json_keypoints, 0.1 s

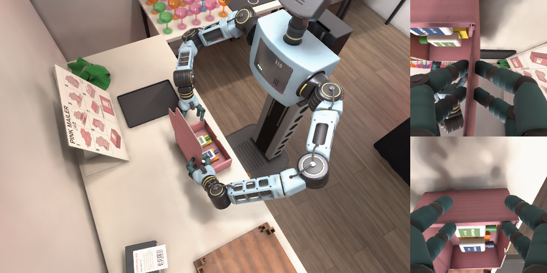R 432 -83 903, 0 31 -95, -100 4 1, 58, tips 18 -37 131, 19 38 131, -19 37 131, -19 -37 130. L 536 124 941, -4 -87 -50, 100 -4 0, 1, tips 19 1 126, 19 -16 128, -19 -21 128, -19 -1 126. Base. Camera 723 494 1886, -26 -42 -87, -86 50 2
{"right": {"points": [431.4, -120.6, 1017.5, 470.8, -85.2, 903.0, 392.6, -81.7, 903.9], "thumb": [18.5, -36.8, 130.7], "index": [18.6, 37.6, 131.1], "middle": [-18.6, 37.2, 130.6], "ring": [-18.6, -36.9, 130.5]}, "left": {"points": [540.4, 228.1, 1000.8, 546.6, 123.7, 941.1, 525.7, 124.5, 941.2], "thumb": [18.5, 1.1, 126.1], "index": [18.6, -16.1, 128.3], "middle": [-18.6, -20.7, 128.4], "ring": [-18.6, -0.7, 126.0]}, "base": [0.0, 0.0, 0.000]}

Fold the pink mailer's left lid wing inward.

{"right": {"points": [430.9, -123.7, 1021.3, 471.2, -88.6, 906.9, 392.9, -86.9, 906.6], "thumb": [18.5, -37.6, 130.7], "index": [18.6, 37.3, 131.1], "middle": [-18.6, 39.0, 132.0], "ring": [-18.6, -36.7, 130.6]}, "left": {"points": [531.4, 234.4, 999.9, 540.3, 130.2, 940.3, 520.3, 130.4, 940.4], "thumb": [18.5, 1.6, 126.1], "index": [18.6, -17.6, 128.4], "middle": [-18.6, -22.2, 128.4], "ring": [-18.6, 0.4, 125.5]}}
